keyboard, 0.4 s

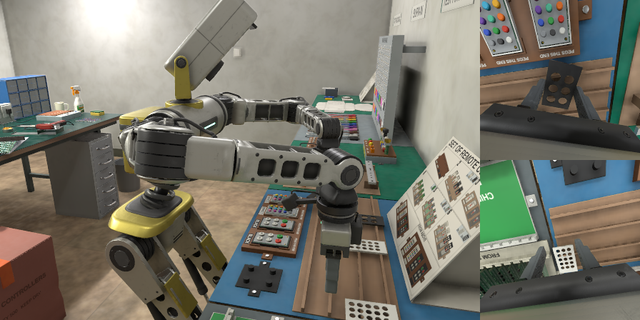R 165 415 592, 0 100 0, 23 0 97, 56. L 255 452 1055, 0 100 0, 60 0 80, 56. Base. Camera 1300, 0 30 95, 100 1 0

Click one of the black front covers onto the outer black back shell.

L> a36 r15 s43 e34 x2
